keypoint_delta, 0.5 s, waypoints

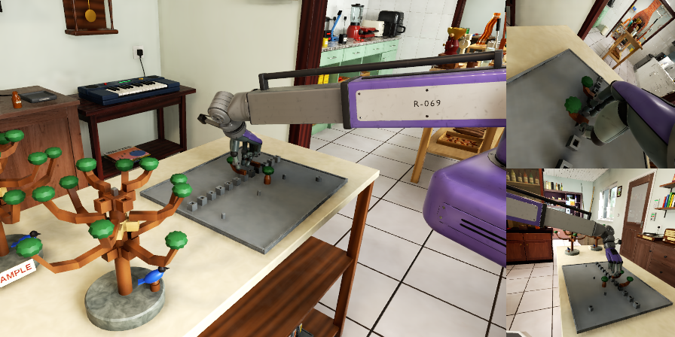R -8 471 1053, 1 100 -1, 58 0 82, 20, tips 15 30 122, 24 65 123, 7 65 123, -8 32 78, -18 32 70. Base. Camera 531, 2 42 91, 100 -5 0

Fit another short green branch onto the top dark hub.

R500518500503499504497499496t500500500i500501500r500500500l500500500 B500500500
